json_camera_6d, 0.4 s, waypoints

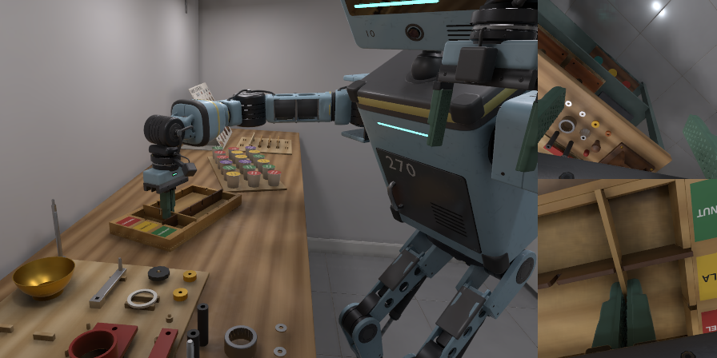R -250 86 934, -4 95 31, -41 26 -87, 3. L 252 -38 456, -5 95 31, 45 30 -84, 110. Base. Camera 421, 5 -95 -31
{"right": {"position": [-0.250, 0.086, 0.934], "rotation": [0.910, 0.163, -0.382, -0.413, 0.263, -0.872], "gripper": 0.003}, "left": {"position": [0.252, -0.038, 0.456], "rotation": [0.894, -0.096, 0.438, 0.445, 0.303, -0.843], "gripper": 0.110}, "base": [0.000, 0.000, 0.000]}

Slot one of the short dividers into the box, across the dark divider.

{"right": {"position": [-0.250, 0.086, 0.934], "rotation": [0.910, 0.162, -0.382, -0.413, 0.263, -0.872], "gripper": 0.026}, "left": {"position": [0.252, -0.038, 0.456], "rotation": [0.894, -0.096, 0.438, 0.446, 0.303, -0.843], "gripper": 0.110}, "base": [0.000, 0.000, 0.000]}
